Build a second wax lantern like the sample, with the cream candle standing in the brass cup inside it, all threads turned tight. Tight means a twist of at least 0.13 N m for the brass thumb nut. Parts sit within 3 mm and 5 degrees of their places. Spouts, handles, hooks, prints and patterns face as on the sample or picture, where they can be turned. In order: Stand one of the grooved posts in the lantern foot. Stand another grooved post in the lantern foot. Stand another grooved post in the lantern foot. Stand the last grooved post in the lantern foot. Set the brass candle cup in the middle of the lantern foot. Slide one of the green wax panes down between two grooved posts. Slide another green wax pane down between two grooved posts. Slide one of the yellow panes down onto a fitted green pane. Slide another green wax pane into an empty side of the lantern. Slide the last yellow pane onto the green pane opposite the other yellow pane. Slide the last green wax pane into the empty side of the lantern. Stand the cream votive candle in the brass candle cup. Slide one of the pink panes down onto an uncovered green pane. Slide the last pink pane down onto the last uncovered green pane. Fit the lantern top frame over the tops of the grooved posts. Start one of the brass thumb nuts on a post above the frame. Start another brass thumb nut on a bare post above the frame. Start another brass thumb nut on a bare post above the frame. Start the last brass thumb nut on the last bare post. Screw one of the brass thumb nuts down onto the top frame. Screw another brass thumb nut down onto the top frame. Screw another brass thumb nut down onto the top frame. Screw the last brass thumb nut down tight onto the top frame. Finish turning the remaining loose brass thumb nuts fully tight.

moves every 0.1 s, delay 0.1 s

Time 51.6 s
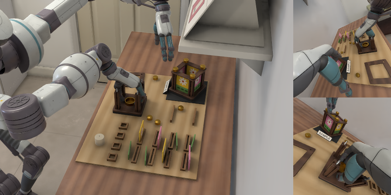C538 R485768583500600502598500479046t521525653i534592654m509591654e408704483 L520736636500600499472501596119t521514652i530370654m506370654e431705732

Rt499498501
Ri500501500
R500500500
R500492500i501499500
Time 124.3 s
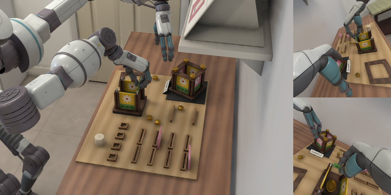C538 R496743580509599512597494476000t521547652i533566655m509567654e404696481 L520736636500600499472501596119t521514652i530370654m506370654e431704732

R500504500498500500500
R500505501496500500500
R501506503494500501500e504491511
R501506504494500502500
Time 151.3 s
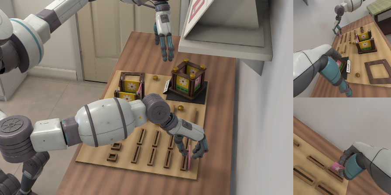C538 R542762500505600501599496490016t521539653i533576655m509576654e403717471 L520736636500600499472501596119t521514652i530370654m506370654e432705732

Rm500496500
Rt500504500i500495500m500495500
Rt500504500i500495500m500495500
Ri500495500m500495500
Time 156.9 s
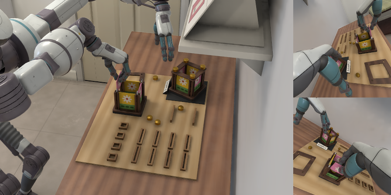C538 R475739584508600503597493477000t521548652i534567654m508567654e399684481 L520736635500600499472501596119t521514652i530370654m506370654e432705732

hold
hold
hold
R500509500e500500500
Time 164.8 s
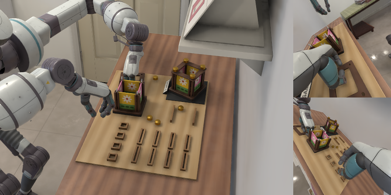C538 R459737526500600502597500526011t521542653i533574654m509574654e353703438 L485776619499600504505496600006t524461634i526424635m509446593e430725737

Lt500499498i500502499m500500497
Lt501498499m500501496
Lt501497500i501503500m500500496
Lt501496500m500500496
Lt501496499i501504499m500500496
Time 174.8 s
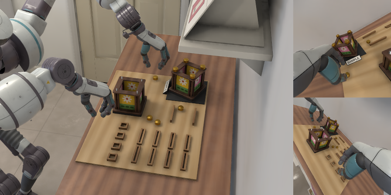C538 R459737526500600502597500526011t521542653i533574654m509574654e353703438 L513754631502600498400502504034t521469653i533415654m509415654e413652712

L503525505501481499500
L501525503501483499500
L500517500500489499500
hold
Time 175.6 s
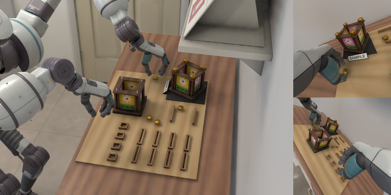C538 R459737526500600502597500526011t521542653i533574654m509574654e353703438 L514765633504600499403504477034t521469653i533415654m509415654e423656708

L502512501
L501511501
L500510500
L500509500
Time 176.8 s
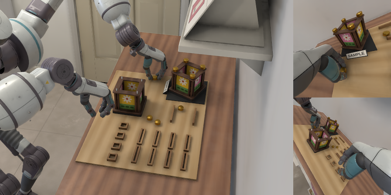C538 R458737526500600502597499526011t521542653i533574654m509574654e353703438 L514770633503600499403503476019t521465654i534425655m509426654e427659708

Lt501488497i499504499m500502499
Lt502485496i499505498m500503498
hold
Lt502486497i499507498m500504499
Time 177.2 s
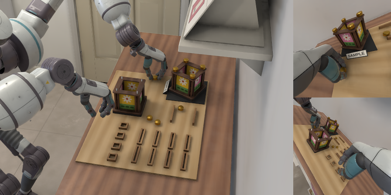C538 R458737526500600502597500526011t521542653i533574654m509574654e353703438 L514770633503600499403503476015t521462653i534426655m509427654e427659708

Lm500504499
hold
hold
L502499501
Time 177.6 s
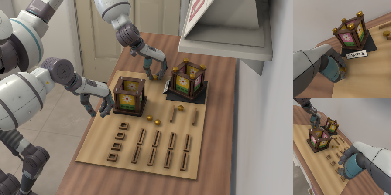C538 R458737526500600502597500526011t521542653i533574654m509574654e353703438 L514770633503600499403503476015t521462653i534426655m509428654e427659708

L501492501e495493497
L499482498500499500500e491487495
L493474493500497500500
L483471484500495499500e492491497
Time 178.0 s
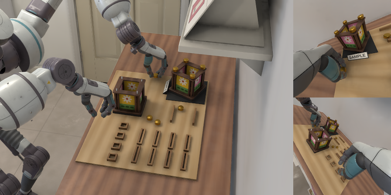C538 R459737526500600502597500526011t521542653i533574654m509574654e354702438 L514766633503600499403503475015t521461654i534426655m509427654e425656707

L474472475501494499500e496495497
L470474471501494500500e501498496
L469475470500493501500e503496493
L469476469500493501500e506497491
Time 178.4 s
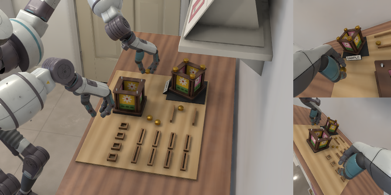C538 R459737526500600502597500526011t521542653i533574654m509574654e353703438 L503754622504600500406504466015t521461654i534426655m509427654e423653706

L469475469500494501500e506494487
L468476469500494501500e507493485
L468475469500494501500e508493483
L469476469500494501500e512497482
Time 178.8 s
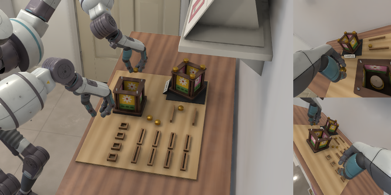C538 R459737526500600502597500526011t521542653i533574654m509574654e354702438 L489743609505600500410504457015t521461654i534426655m509427654e425651701

L470478470500494501500e513498481
L477492477500494501500e517502482
L485505485500495501500e520507485
L493508493500497501500e514507492
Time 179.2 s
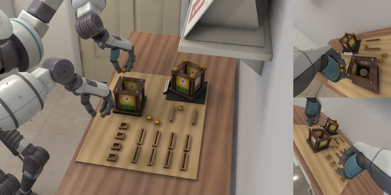C538 R459737526500600502597500526011t521542653i533574654m509574654e354703438 L478737598505600500414504449015t521461654i534426655m509427654e430649693

hold
hold
hold
L499502498
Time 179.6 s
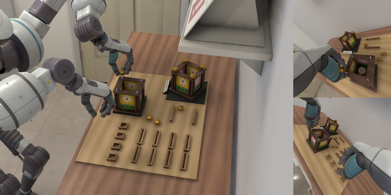C538 R459737526500600502597500526011t521542653i533574654m509574654e354703438 L477739597504600500415504448015t521461654i534426655m509427654e434651691

L499505497
L499506497
L500505499
L500505500
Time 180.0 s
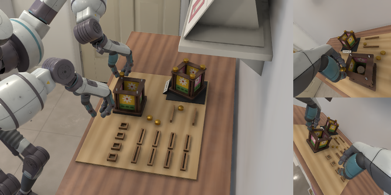C538 R459737526500600502597500526011t521542653i533574654m509574654e353703438 L477741596504600500415503448015t521461654i534426655m509427654e434651690

L500505501500502500500
L500503501500513501500
L501501501499527502500
L501501502499540502500t503488497i498508497m499505498
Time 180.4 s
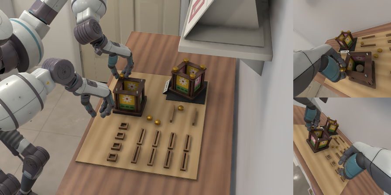C538 R459737526500600502597500526011t521542653i533574654m509574654e353703438 L477742596503600500409503460014t521461653i534425655m509427654e435653692

L501500501499547501500
L500500500499548500500
L500500499499545500500
L500500499498543500500e499566540
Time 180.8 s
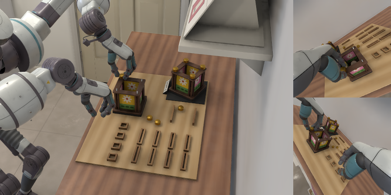C538 R459737526500600502597500526011t521542653i533574654m509574654e353703438 L477743596501600500403501525014t522461654i534425655m508428654e434674715

L500500499498541500500
L500500500498539500500
L500499499499538500500
L500500499500536501500
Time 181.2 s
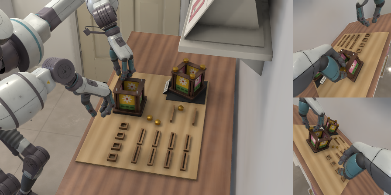C538 R459737526500600502597500526011t521542653i533574654m509574654e353703438 L477743596500600498434501575014t521461654i534425655m508428654e433697728

L500500499500529500500t501493499i499505499m500502499
L500499499500516500500t500499500i500501500m500501500
Lt500500499i500499500m500499500
Lt500500499m500499500
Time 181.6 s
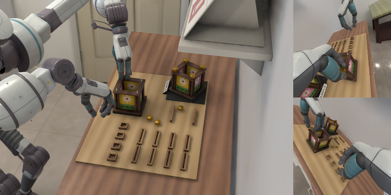C538 R459737526500600502597500526011t521542653i533574654m509574654e353703438 L477742596500600499463501593016t521463654i534425655m508428654e434701729

Li500499500m500498500
Lt501500500i500499500
Lt501503500i500496500m500495500
Lt500506500i500494500m500490500
Lt500504500m501492500
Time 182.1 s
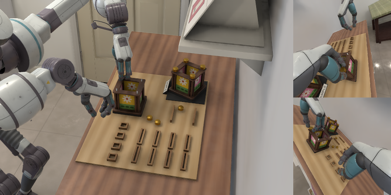C538 R459737526500600502597500526011t521542653i533574654m509574654e353703438 L477743596500600499463501593021t522465653i534422655m508425654e434701729

Lt500501500
Lt500498500
hold
hold
R506502503500498500500t500496500i500504500m500504500 L500491500
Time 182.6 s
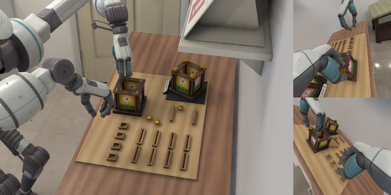C538 R459737526500600502597500526011t521542653i533574654m509574654e353703438 L477742596500600499463501593029t521467653i534418655m509417654e434701729

R513504508500496500500t500493500i500507500m500507500 L501481502
R525509516500493500500t500490500i500510500m500510500 L510477510500501500500
R535513522500491500500e535506515 L521481520
R543515526500489500500e540507519 L531491530500502501500
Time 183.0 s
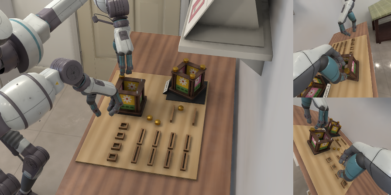C538 R466739531500600502594500533028t521534653i533582654m509583654e360704440 L480735598500600499464501593029t521467653i534417655m509417654e434700729

R545516528500488499500e543512522 L537499536
R545517528500487499500e543514524 L539503538500502500500e497512505
R545515528501487499500e542514527 L539503537e499519505
R544516527501488499500e541515529 L538503538500502500500
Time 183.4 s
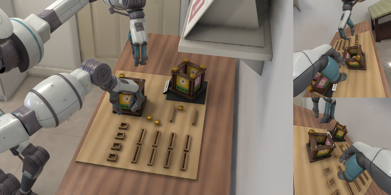C538 R485746543499600502587500550033t521531653i533585654m509585654e378708450 L495734614499600499467501594029t521467653i534417655m509417654e432707733

R545517527500488499500 L539505539501502500500
R546515528500488499500 L539503538501502499500
R545517528501488499500 L538504538
R545516527501488499500e539517542 L538503537501501500500
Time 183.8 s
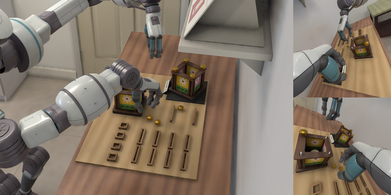C538 R505753555499600502576500565033t521531653i533585654m509585654e396715464 L512735630499600499469501595029t521467653i534417655m509417654e432713734

R545516527500487499500e537516546 L536503534501502500500
R545515528500488498500e537515551 L527502526
R545515528500488498500e534514556 L518500517
R542515526500488499500e530505560 L508500509
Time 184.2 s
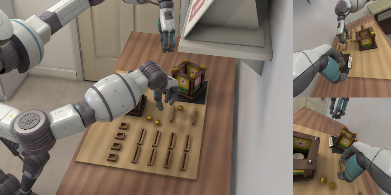C538 R524760567499600503562498578033t521531653i533585654m509585654e413723485 L525736643498600499471500596029t521467653i534417655m509417654e433712732

R538514524500490499500e527499561
R529509518500493498500e518499548
R518506511500495499500
R508502503
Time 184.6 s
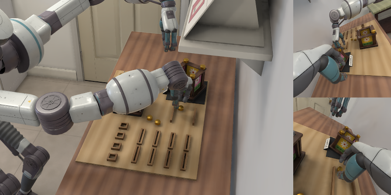C538 R538765576499600504551497586033t521531653i533585654m509585654e424725510 L527736645499600500471500596029t521467653i534417655m509417654e434711732

R502501500
hold
hold
R500505500499500499500
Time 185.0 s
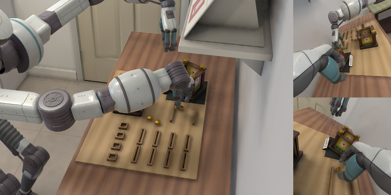C538 R539765576499600504550497587033t521531653i533585654m509585654e425725514 L526736645499600500471500596029t521467653i534417655m509417654e434711732

R501510499498500499500
R500512499499500499500
R500511500
R500511500
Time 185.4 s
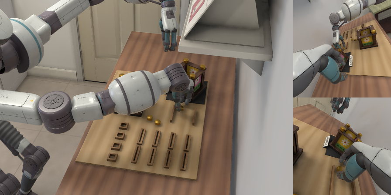C538 R540769576500600502550498587033t521531653i533585654m509585654e425726513 L526736645499600500471500596029t521467653i534417655m509417654e434711732

R500509500
R500505500
hold
Ri500499500m500499500
